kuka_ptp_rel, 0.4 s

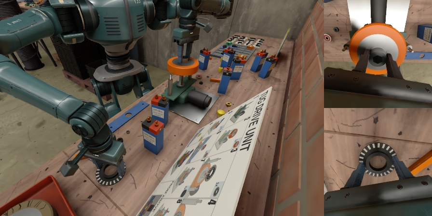R joints 87 47 -110 84 -89 68 -90, 507 -288 877, -1 0 -100, -80 -60 0, 67. L joints 94 48 -81 129 -81 97 87, 333 156 1067, 0 0 -100, 9 -100 1, 39. Torso joints 441. Base. Camera 789 -303 1315, -62 46 -64, 59 80 1

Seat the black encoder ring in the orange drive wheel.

R: PTP_REL {A1 0.04, A2 -0.22, A3 -0.17, A4 0.05, A5 -0.46, A6 0.05, A7 0.45}
R: GRIP(45.4)
L: PTP_REL {A1 -3.05, A2 0.29, A3 -2.12, A4 0.85, A5 -4.32, A6 -2.13, A7 0.00}
L: GRIP(28.9)
